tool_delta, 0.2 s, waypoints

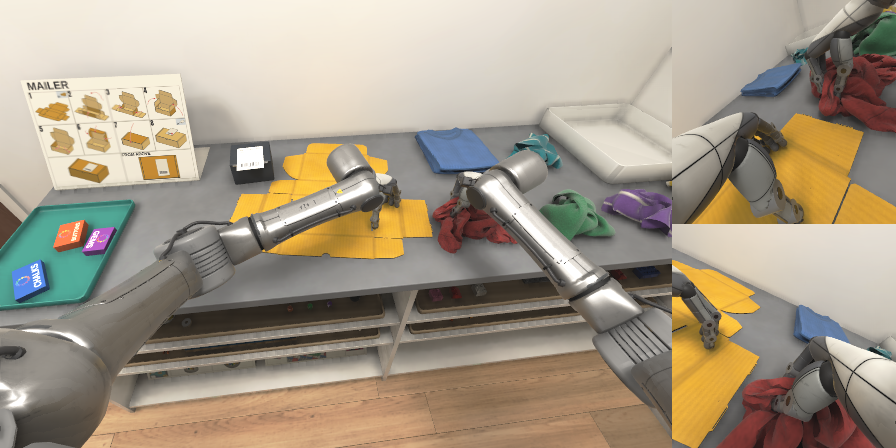R 313 559 600, -17 98 2, 6 -1 100, 5, tips 16 34 136, 25 53 135, 6 58 137, -11 52 132. L 135 571 593, 18 98 -9, -55 2 -84, 84, tips 10 0 134, 25 -99 136, 7 -101 134, -12 -102 131. Base. Head 9 46. Camera 590, 0 72 70, 100 0 0

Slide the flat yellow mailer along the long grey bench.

R499501501500500500496t504530489i497487494m500491495r500499499 L497502511499501500499t500498500i500498500m500501501r500500500
